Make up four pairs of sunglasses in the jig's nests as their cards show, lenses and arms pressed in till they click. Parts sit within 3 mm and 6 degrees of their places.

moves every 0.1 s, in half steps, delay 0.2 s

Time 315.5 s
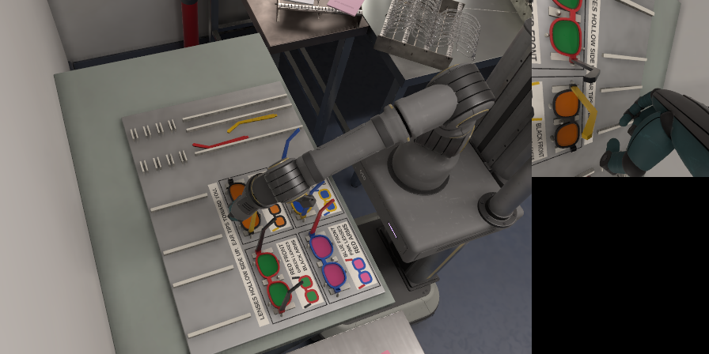C558 R504738385496571570438553442012t515522590i514557592m505537562e589659390

R439540615454486491500
R439542617450486493500
R439542617449484496500
R437542617447484498500e417560594
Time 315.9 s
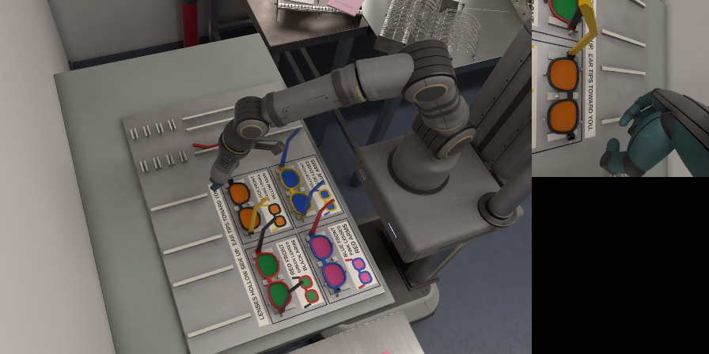C558 R491747407499590544449537422012t515522590i514557592m505537562e573661407

R439542617449484498500
R440546612451484499500
R445550604453486499500
R460550579464490500500
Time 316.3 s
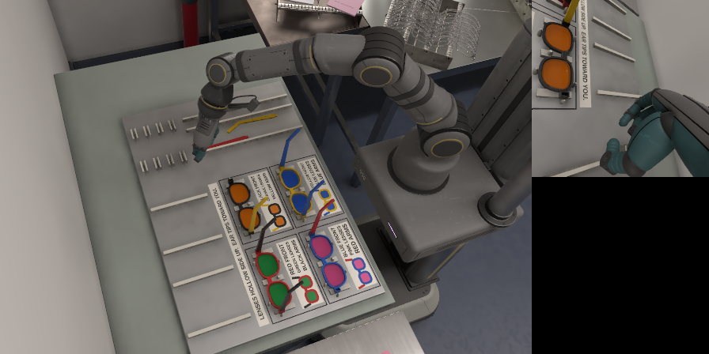C558 R481754424498599517457515411012t515522590i514557592m505537562e562670420

R475546550478494499500
R489528522
R495514509496498501500
R498502502
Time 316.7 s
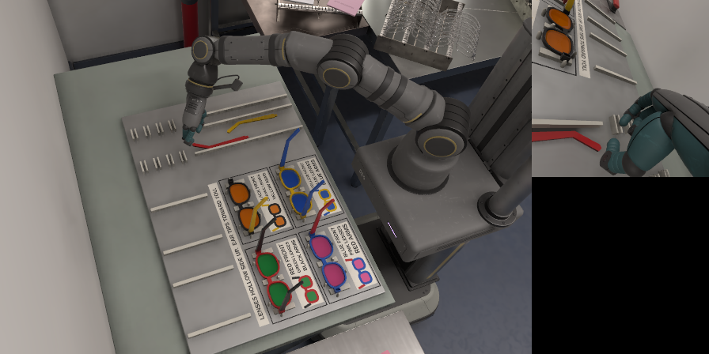C558 R474764437499600496463495407012t515522590i514557592m505537562e550693437

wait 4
R500500498
hold
hold
R500498498
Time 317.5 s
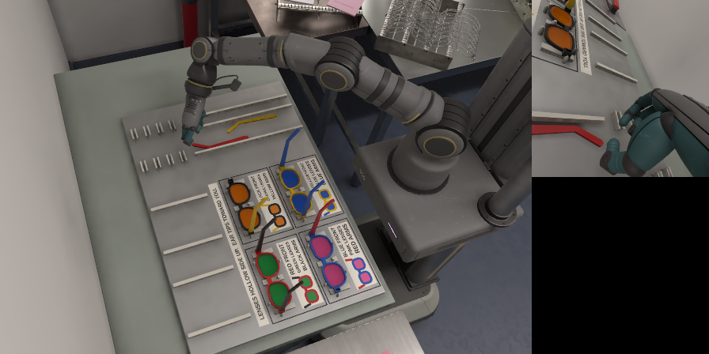C558 R474764438498600495463495407012t515522590i514557592m505537562e550694437

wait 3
R504520499500502500500t500501500i500499500
R504540501t500504499i501496498m500500499
R506548501t500501500i500499500m500500501
R502540500t500504499i500496499m500500499
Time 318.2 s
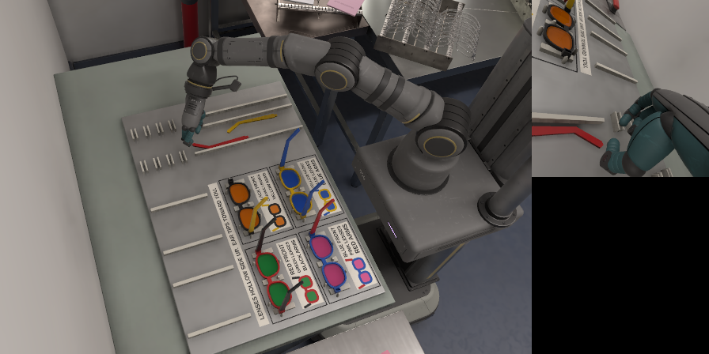C558 R474765437498600495463495407012t515522590i514556592m505537562e550694437

R502528500t500500501i500500501m500500501
R500520500t500501499i500498499m500500499
R500510500t500499500i500501500m500500501
hold
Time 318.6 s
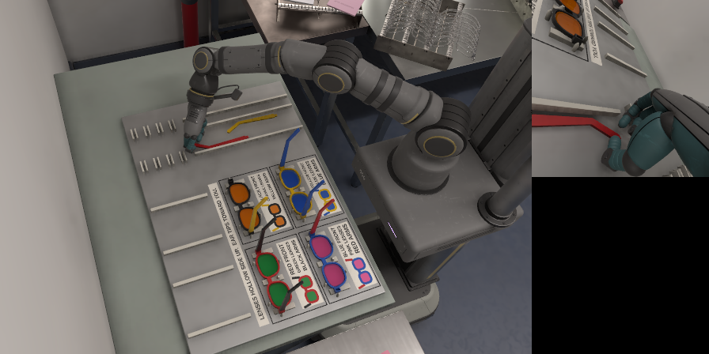C558 R475772437498600495463495407007t515526590i515553591m505537562e549697438

hold
Rt500501502i500498501
Rt500503501i500496500
Rt500504501i500495500
R500504498i501495500
R499504496500500500500i501495500
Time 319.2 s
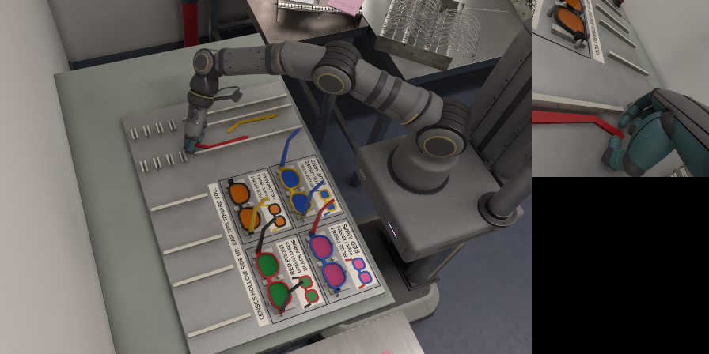C558 R475773438498600495462495407006t515526590i515553592m505536563e549697438

Ri501495500
Rt500498500i500495500
Ri500495500
Rt500502499i500499499m500500499
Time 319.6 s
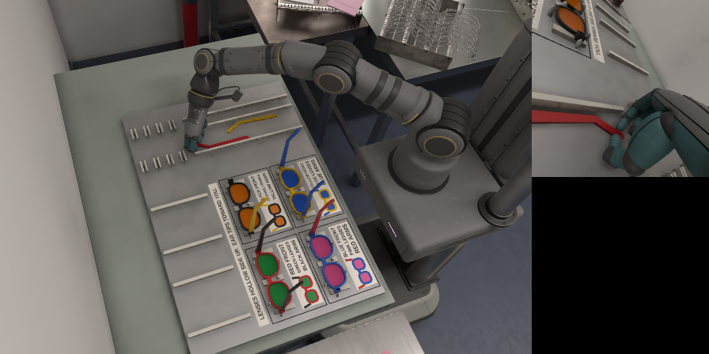C558 R475773438498600495462495408001t515527590i516546592m505536563e549697438

Rt501506498i501498498m500500498
R500504500t501508497i501497497m500500497
Rt501506498
R500500498t500506499i500495498m500500497
